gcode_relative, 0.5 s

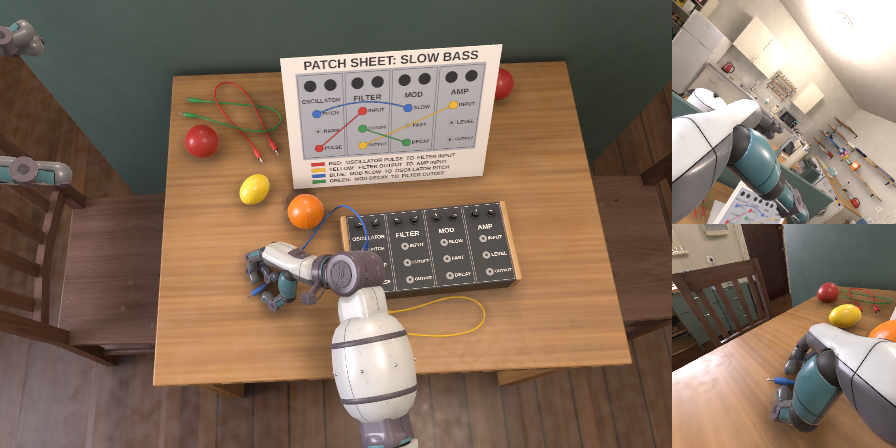R 726 96 -1, -54 33 -77, 51 86 0, 12, tips 25 35 133, 26 80 135, 9 55 93. L 677 204 702, 70 -70 -16, -71 -69 -13, 119, tips 21 13 152, 30 -130 154, 6 -130 154. Base. Camera 535 -169 1154, 32 15 -94, 42 -91 0

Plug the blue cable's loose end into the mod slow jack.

T1 G91 G1 X0.0 Y0.2 Z-0.7 A0.1 B-0.3 C0.0 S4.5
T1 M100 (thumb) -0.3 4.2 0.0
T1 M100 (index) 0.5 -6.6 0.0
